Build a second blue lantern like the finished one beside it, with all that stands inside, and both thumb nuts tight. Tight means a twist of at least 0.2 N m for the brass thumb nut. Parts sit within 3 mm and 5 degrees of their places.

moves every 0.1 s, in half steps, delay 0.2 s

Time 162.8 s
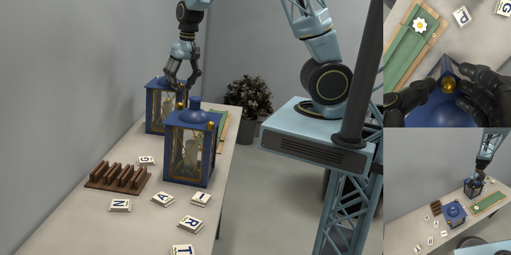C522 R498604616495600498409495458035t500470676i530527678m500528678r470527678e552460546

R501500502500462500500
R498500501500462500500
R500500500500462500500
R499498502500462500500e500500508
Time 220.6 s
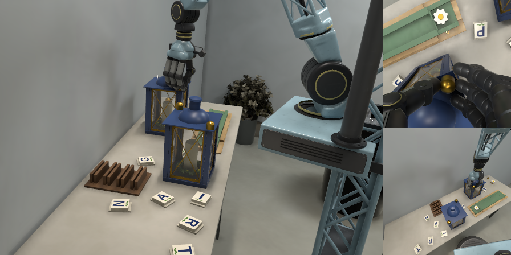C522 R497604616500600500433500426022t500477676i530518677m500522678r470517677e552459548

R499500498500546500500t500501499i500502500m500496498r500502500
R500500500500526500500t500501500i500502500m500497499
Rt500502499m500497499
Rt500505499i500499500m500495499r500499500
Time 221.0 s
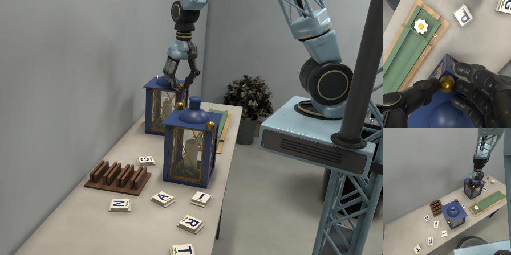C522 R497604615500600500406500465022t500476676i530520677m500522679r470519678e549461544

Rt500506498
hold
Rt500502499m500498499
Rt500499500i500501500m500500499r500501500
Rt500498500i500502500m500501500r500502500
Rt500498500i500503500m500501500r500503500
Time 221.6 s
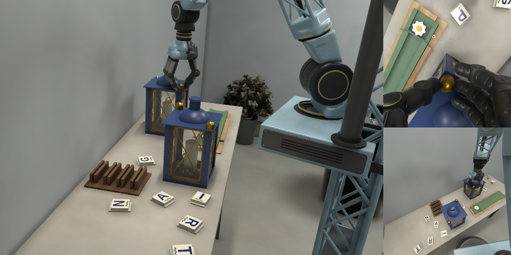C522 R497604615500600500405500469023t500476676i530520677m500523678r470520678e549461543

Rt500498500i500503500m500501500r500503500
Rt500497500i500504500m500503500r500503500
Rt500496500i500504500m500505500r500505500
Rt500496500i500504500m500504500
Ri500503501
hold
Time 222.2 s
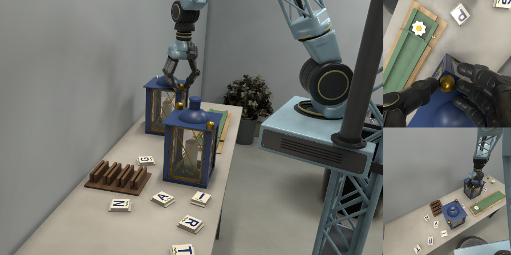C522 R497604616500600500405500469029t500473676i530524677m500525678r470524678e549461543

Rr500501501
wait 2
R500500500500476500500
R500500500500448500500
R502500501500426500500e516494520
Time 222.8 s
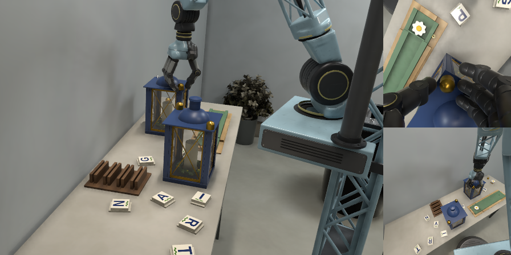C522 R497604615500600500406500467034t500470676i530528678m500528678r470527678e549461543

R502500499500412500500
R499500498500406500500
R500498500500408500500
R501498502500408500500e516494520
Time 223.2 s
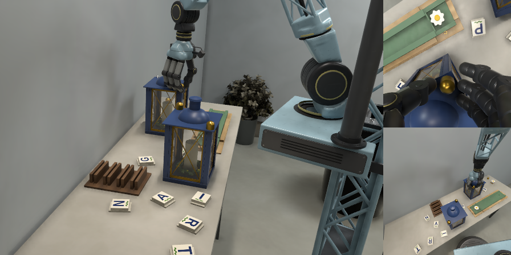C522 R497604615500600500439500421034t500470676i530527678m500528678r470527679e552460548

R500500500500408500500
R500500500500422500500
R501500502500444500500
R500498500500466500500
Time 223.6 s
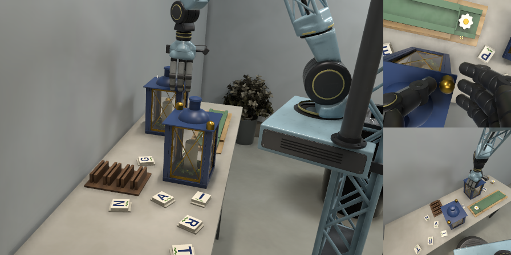C522 R497604615500600500503500400034t500470676i530527678m500528678r470527679e556458553

hold
hold
hold
Rt500502500i500498500m500498500r500497500
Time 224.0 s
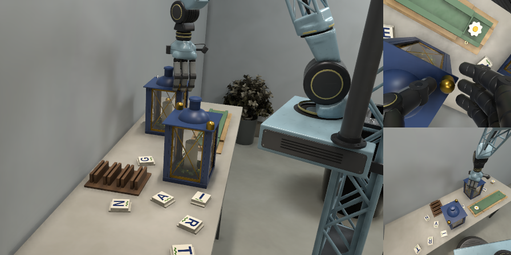C522 R497604615500600500524500403034t500470676i530527678m500528678r470527679e558458555

Rt500505500i500495500m500494500r500494500
Ri500495500
Rt500505500i500495500m500495500
Rt500502499i500498499m500498499r500498499
Rt500507498i500496499m500496499r500495499
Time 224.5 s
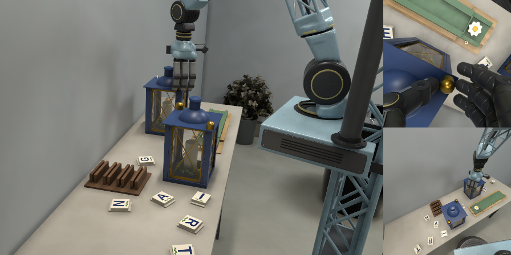C522 R497604615500600500524500403026t500474676i530523678m500523678r470522679e558458555

Rt500509497i500495498m500494498r500494498
R500500500500512500500t500510497
R500500500500530500500t500508497
R499500498500554500500t500507498i500498500m500493498r500498500
R499500498500572500500t500506498i500499500m500494498r500499500e485504477
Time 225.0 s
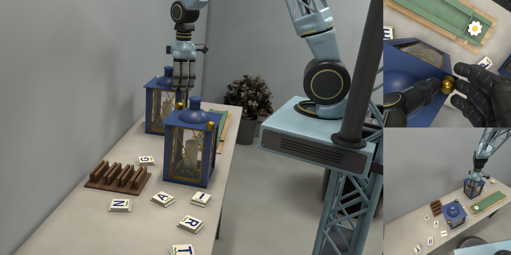C522 R497604616500600500520500402021t500478675i530518677m500522678r470517677e558458555

R499500498500580500500t500505499i500500501
R499500498500582500500t500504499i500501501m500495499r500501500
R500500500500584500500t500503499m500496499e483506476
R500500500500584500500t500502499i500502500m500497499r500502500
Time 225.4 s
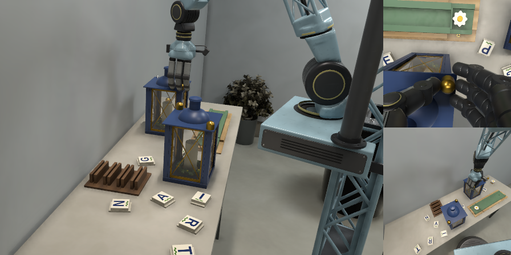C522 R497604616500600500472500404021t500478675i530517677m500522678r470515677e555459551

R500500500500582500500t500501500i500502500m500497499r500502501
R500500500500578500500t500501500r500502501e478506475
R500500500502562499500t500502499
R500500500502544499500t500503499m500496499
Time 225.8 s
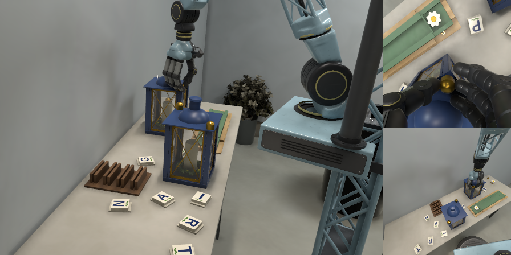C522 R497604615500600500421500438022t500477675i530519677m500522678r470517677e552460547

R501500502500524500500
R501500502t500504499i500499500r500499500
Rm500496499
hold
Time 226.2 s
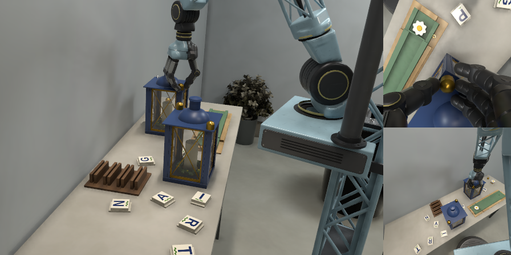C522 R497604615500600500405500469022t500477675i530519677m500522678r470518678e548461543

Rt500503499m500497499
Rt500501500m500499500
Rt500499500i500501500m500501500r500501500
Ri500502500r500502500
Rt500498500m500501500
Ri500502500m500501500r500502500
Rt500496500i500504500m500503500r500504500
Rt500495500i500506500m500505500r500508500
Rt500496500m500503500
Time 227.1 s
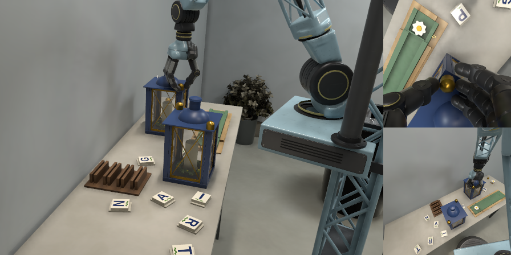C522 R497604616500600500405500469025t500475676i530520677m500524678r470519678e548461543

Ri500504501
hold
Rr500502500
Ri500501500
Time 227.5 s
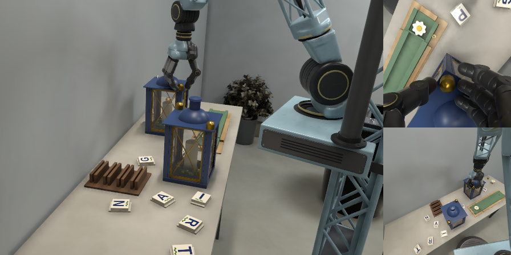C522 R497604616500600500405500469033t500471676i530526678m500527678r470526678e548461543

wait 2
R500500500500474500500
R500500500500446500500
R502498499500426500500e518492520
R502498499500412500500
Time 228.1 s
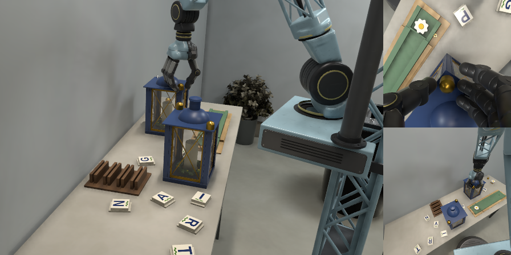C522 R497604616500600500410500457033t500471676i530527678m500527678r470528678e549461544

R500500500500408500500
R501500502500408500500
R500500500500408500500e519496522
R500500500500410500500
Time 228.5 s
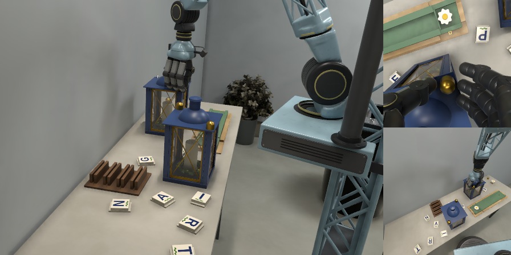C522 R497604616500600500454500411034t500471676i530528678m500527678r470528678e553459549

R498500501500422500500
R501498502498442501500
R500498500498466501500
R499498498500486500500
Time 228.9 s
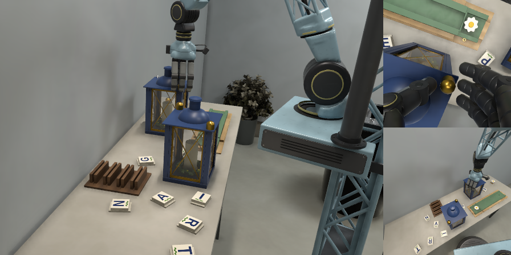C522 R497604616500600500514500401034t500471676i530528678m500527678r470528678e557458554

hold
hold
hold
Rt500503500i500497500m500496500r500497500
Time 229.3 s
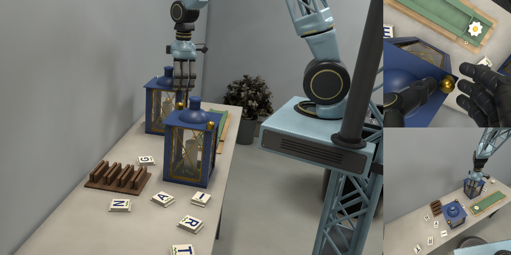C522 R497604615500600500525500403034t500471676i530528678m500527678r470528678e558458555

Rt500505500i500495500m500494500r500496500
hold
Rt500505500i500495500m500496500r500496500
Rt500500501i500499500m500499499r500500501
Rt500504499i500498500m500497499r500499500
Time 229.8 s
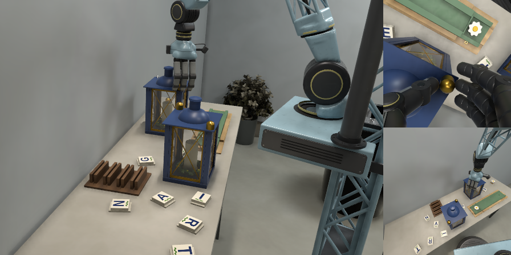C522 R497604615500600500524500403025t500475676i530523678m500523679r470524678e558458555

Rt500510496i500496498m500494497r500496498
Rt500513495i500494498m500492498r500494498
R500500500500508500500t500510496r500496499
R502500499500520500500t500510497m500491498r500497500e493500490
R501500498500540500500t500509497
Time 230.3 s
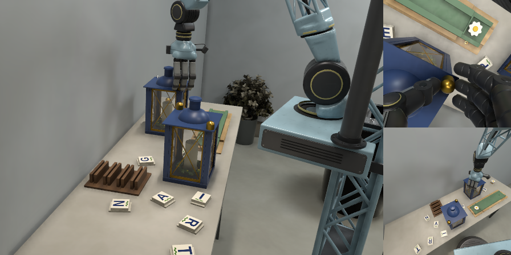C522 R497604616500600500524500403021t500478675i530518676m500522678r470520676e558458555

R499500498500564500500t500508498
R502500499500578500500t500507498m500492498
R499500498500582500500t500505498i500501500m500493498r500501500
R499500498500584500500t500504499i500502501r500502501e479506473
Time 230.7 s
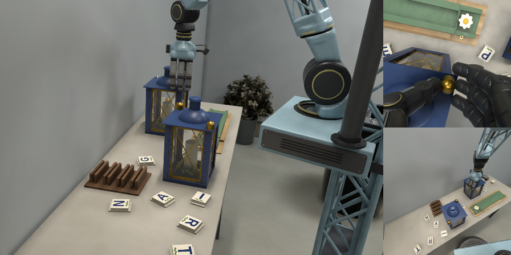C522 R497604616500600500487500401021t500479675i530516676m500522678r470518677e556458553

R500500500500584500500t500503499m500494499r500503501
R500502500502582499500t500502500i500502501
R500500500502582499500
R500500500500572500500i500502500m500495498e479510477
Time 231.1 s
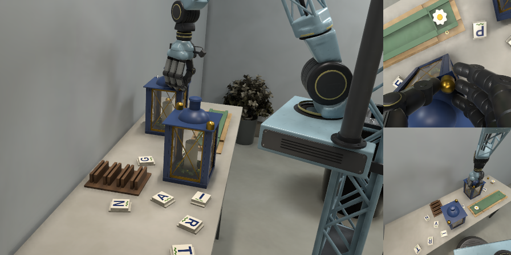C522 R497604616500600500432500427021t500478675i530518677m500522679r470520677e553459548

R500502500500554500500t500502499r500501500
R500502500500532500500t500501499
R501500502m500496499r500502500
R501500502500502500500t500503499m500495499r500501500
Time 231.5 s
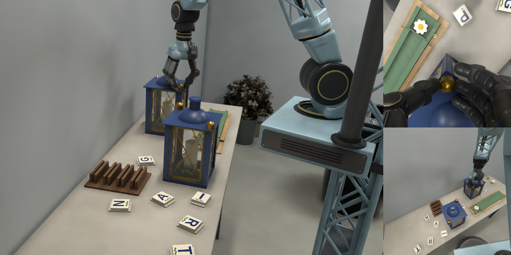C522 R497604615500600500406500467022t500477676i530520677m500522678r470521677e549461543

Rt500506498i500498500m500493498r500498499
Rt500508497i500497499m500492498r500497499
Rt500504499i500499500m500496499r500499500
Rt500499500i500501500m500499500r500501500
Ri500503501m500501500r500503501
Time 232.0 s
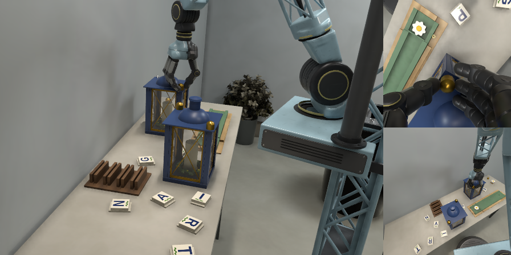C522 R497604615500600500405500469021t500477675i530519677m500522678r470520677e549461543

Rt500498500i500503500
Rt500498500i500503500m500501499r500503500
Rt500498500m500501500r500503500
Rt500496500i500504500m500504500r500504500
hold
Rt500497500i500504500
Rt500498500i500503501
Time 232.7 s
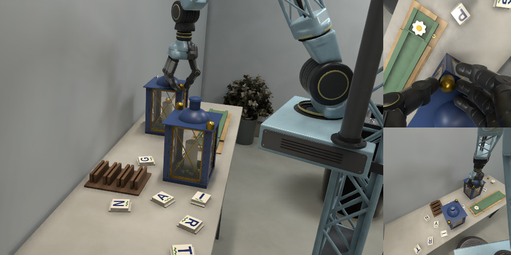C522 R497604616500600500405500469027t500474675i530522677m500525678r470524677e549461543

Ri500503501
Rr500501501
Rt500499500
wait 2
R500500500500476500500
R500500500500448500500
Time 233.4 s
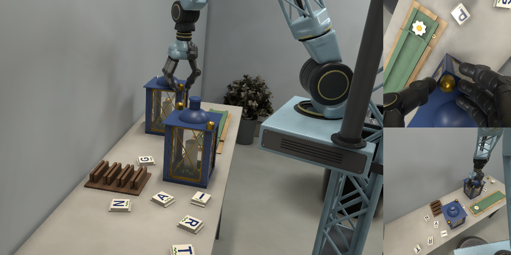C522 R497604616500600500405500469034t500471676i530527678m500528678r470527678e549461543

R500500500500426500500
R500500500500412500500e519494522
R500500500500406500500
R500500500500408500500
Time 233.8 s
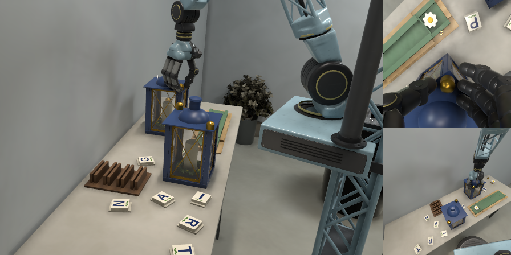C522 R497604615500600500426500433034t500470676i530527678m500528678r470527679e551460547

R501498502500408500500
R500500500500408500500
R500500500500422500500e511496516
R502498499500444500500
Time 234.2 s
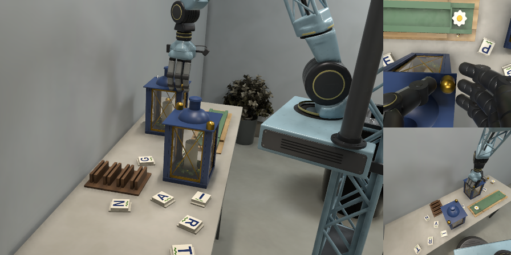C522 R497604616500600500487500401034t500470676i530527678m500528678r470527679e556458552

R499498498500466500500
hold
R500500500
hold
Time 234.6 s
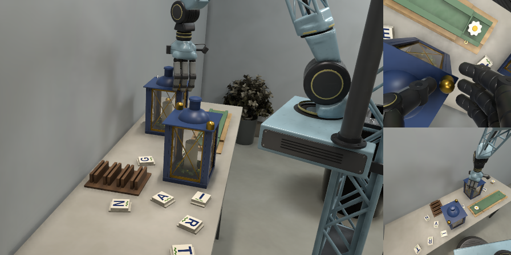C522 R497604615500600500524500403034t500470676i530527678m500528678r470527679e558458555

hold
Rt500503500i500497500m500496499r500495499
Rt500504500i500495500m500494499r500494499
Rt500504500m500494500r500494500
Rt500504500i500496500m500496500
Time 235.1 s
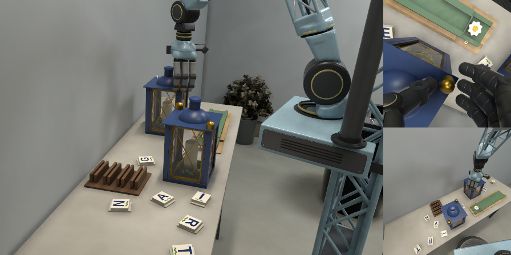C522 R497604615500600500524500403032t500471676i530526678m500526678r470526678e558458555

Rt500502500i500499500m500499500r500499500
Rt500508498i500497499m500497499r500497499
Rt500513496i500494498m500494498r500494498
hold
R500500500500506500500i500494499m500491498r500494499
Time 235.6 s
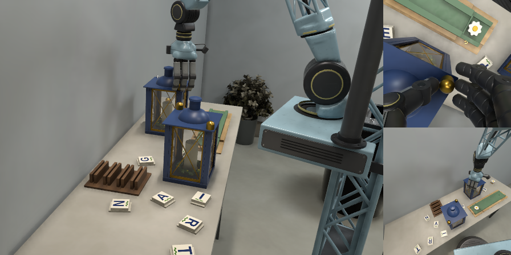C522 R497604615500600500524500403024t500475676i530522678m500522678r470521678e558458555

R499500498500520500500t500509497i500497500r500497499
R499500498500540500500t500507498i500499500m500493498r500499500
R499500498500564500500t500504499i500502501m500494499r500502501
R502500499500578500500t500502499i500503501m500495499r500503501
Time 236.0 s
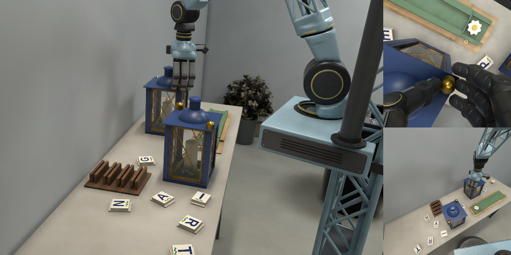C522 R497604616500600500517500402021t500478675i530515676m500523678r470515676e558458555

R502500499500582500500t500501500i500503501m500496499r500503501e480506475
R500502500500584500500i500503501r500503501
R499502498500582500500t500501500m500497499
R500500500500582500500t500500499
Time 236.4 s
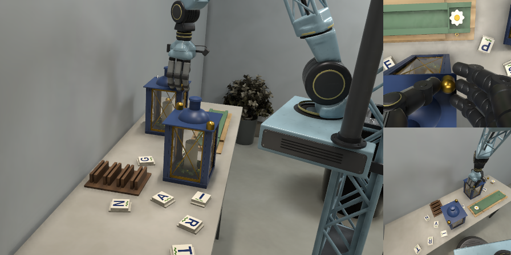C522 R497604616500600500465500406022t500477675i530517677m500523679r470517677e555459551

R500500500500582500500i500501500r500501500e479508473
R500500500500572500500t500500499i500501500r500501500
R500500500500554500500t500501500m500497499
R501500502500534500500t500505499i500499500m500496499r500499500
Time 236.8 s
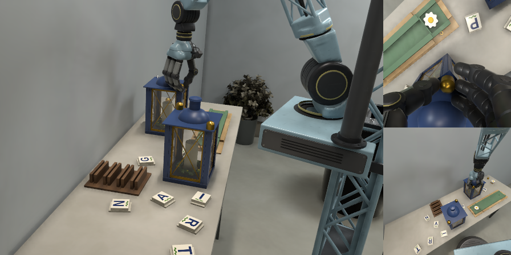C522 R497604615500600500417500444023t500476675i530519678m500522678r470518678e551460546

Rt500507498i500497499m500494498r500497499
Rt500507498
Rr500498499
R500498500t500505499m500495499
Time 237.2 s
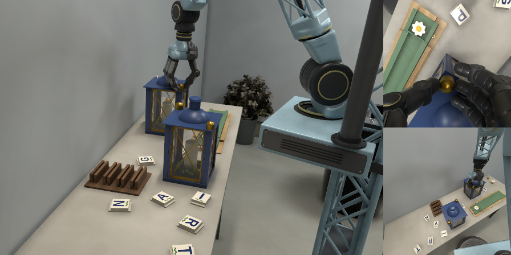C522 R497604615500600500405500470022t500477675i530519678m500522678r470518678e549461543

Rt500502499i500501500m500498499r500501500
Rt500499500m500499500r500501500
Rm500501500
Rt500499500i500501500r500501500
Rt500499500i500502500m500501500r500502500
Ri500502500m500501499
Rt500495500i500506501m500505500r500506501
Rt500495500i500507501r500508501
Ri500507501m500503500r500508501
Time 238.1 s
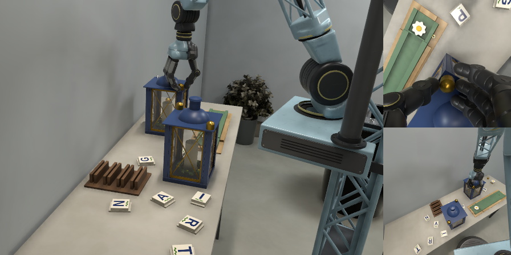C522 R497604615500600500405500469026t500475676i530519677m500524678r470518677e549461543

Rt500498500
hold
hold
Ri500501500
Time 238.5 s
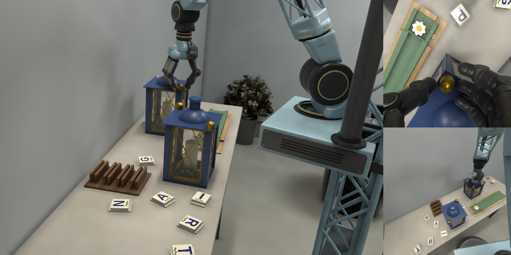C522 R497604615500600500405500469034t500471676i530526678m500527678r470527678e549461543

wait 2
R500500500500476500500
R500500500500448500500
R501500502500426500500e516492520
R502500501500412500500
R500500500500406500500
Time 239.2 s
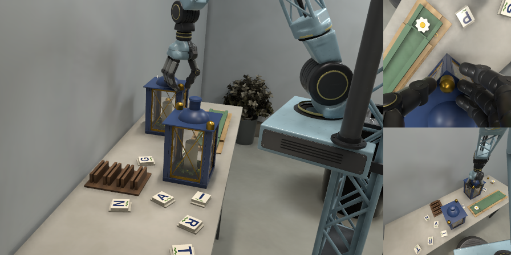C522 R497604615500600500412500452034t500471676i530527678m500527678r470527678e551460545

R500498500500408500500
R500498500500408500500e516494518
R500500500500408500500
R500500500500422500500
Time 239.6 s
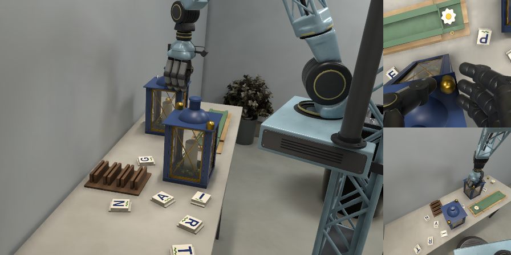C522 R497604616500600500462500408034t500471676i530528678m500527678r470527678e555459551

R501498502500444500500
R500498500500466500500
R499500498
hold
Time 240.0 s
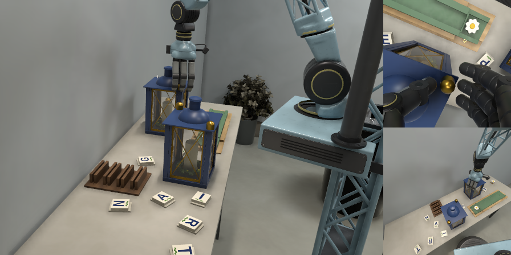C522 R497604616500600500518500402034t500471676i530528678m500527678r470527678e558458555

hold
Rt500501500i500498500m500499500r500498500
Rt500505500i500495500m500495500r500495500
hold
Ri500495500m500495500r500495500
